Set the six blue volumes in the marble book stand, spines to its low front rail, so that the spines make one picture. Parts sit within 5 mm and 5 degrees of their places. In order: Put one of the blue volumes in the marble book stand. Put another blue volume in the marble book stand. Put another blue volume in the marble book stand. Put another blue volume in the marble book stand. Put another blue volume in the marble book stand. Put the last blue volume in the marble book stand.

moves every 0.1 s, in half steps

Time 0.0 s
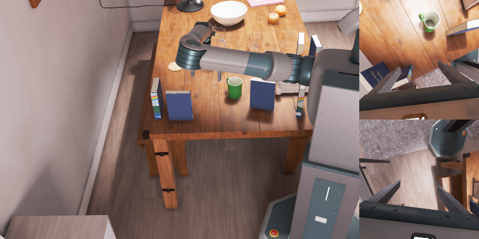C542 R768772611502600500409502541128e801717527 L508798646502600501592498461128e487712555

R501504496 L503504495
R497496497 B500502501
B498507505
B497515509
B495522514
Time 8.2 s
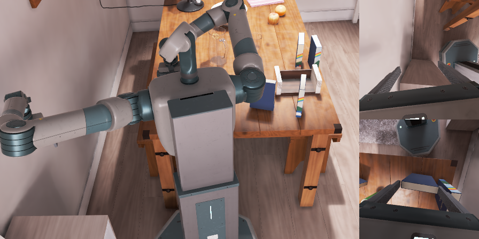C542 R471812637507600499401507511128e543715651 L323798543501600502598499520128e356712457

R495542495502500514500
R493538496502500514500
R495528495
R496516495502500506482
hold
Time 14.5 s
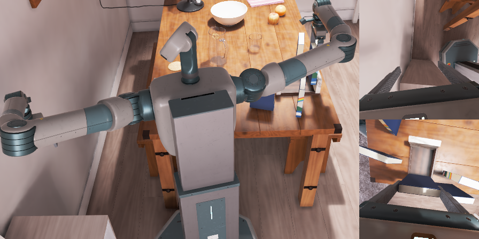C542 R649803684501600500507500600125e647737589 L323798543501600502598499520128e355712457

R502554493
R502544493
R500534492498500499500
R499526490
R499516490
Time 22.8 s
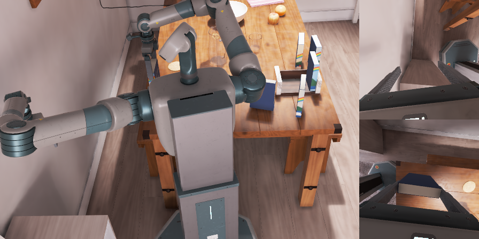C542 R442785656501600500511500599125e526704644 L323798543501600502598499520128e356712456

R534338501502518501500
R557350505502522501500e548452486
R593376511502528501500e577464495
R621406516500530500500e600480501
R643442520500534500500e619500508
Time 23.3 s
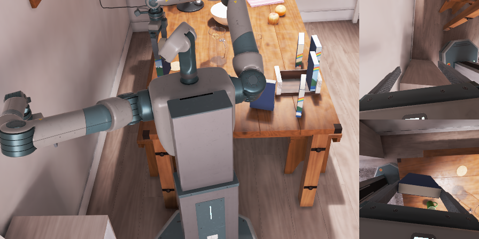C542 R458760658500600500527500596125e540688638 L323798543501600502598499520128e356712457

R654468523500536500500e627514510
R660486523500538500500e631524507
R662494523500540500500e630532503
R664496522499540498500e626536498
R664496522499540498500e621542495
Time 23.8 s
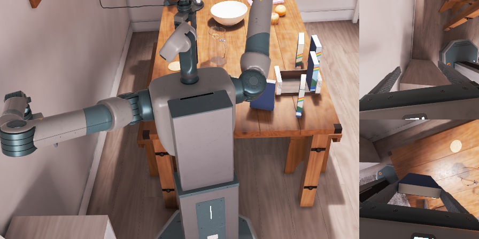C542 R491757664500600500552500586125e571686634 L323798543501600502598499520128e356712456

R664496522499540498500e616544490
R664498522500542500500e610548485
R662498523500542500500e603548481
R665498524500540500500e596552479
R665496524499538498500e587552477
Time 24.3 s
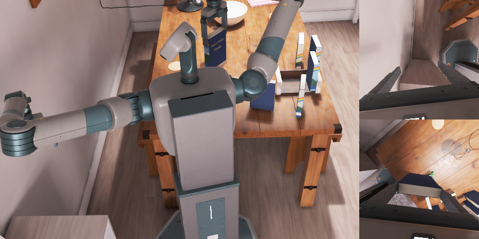C542 R524757669499600500573500568125e600691625 L323798543501600502598499520128e356712456

R665496524499536498500e579554478
R664496522499534498500e571552478
R662496523500532500500e562552478
R658496522500528500500e549548484
R647498521500524500500e537544490
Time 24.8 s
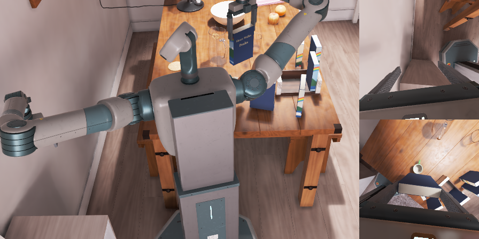C542 R556757674499600500586501550125e621700612 L323798543501600502598499520128e356712456

R621496516499518498500
R588496510499512498500
R551496504
hold
hold
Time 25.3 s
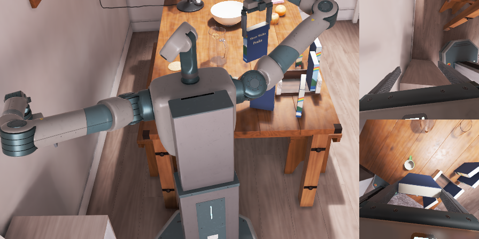C542 R571758676500600500590500544125e629706606 L323798543501600502598499520128e356712457

hold
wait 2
B498498502
B496495505
R498494494 B493491508
B489486511
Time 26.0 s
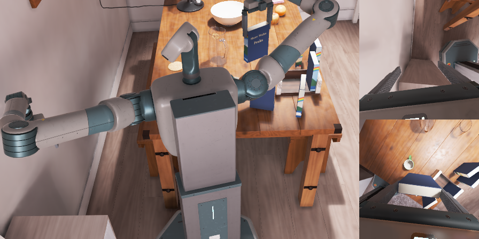C542 R572758676500600500589500545125e630706607 L325798541501600502598499520128e358712455

B485482515
B481478521
B475473530
B468468541
B460464551
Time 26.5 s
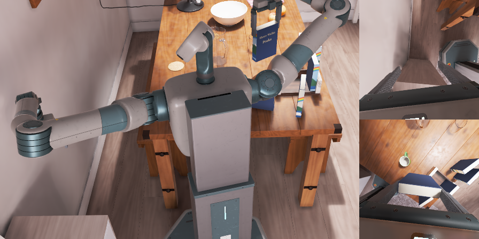C542 R584757676500600500589500545125e641705609 L337798541501600502598499520128e368713457

B450461563
B441459576
B433457587
B424454599
B415448608
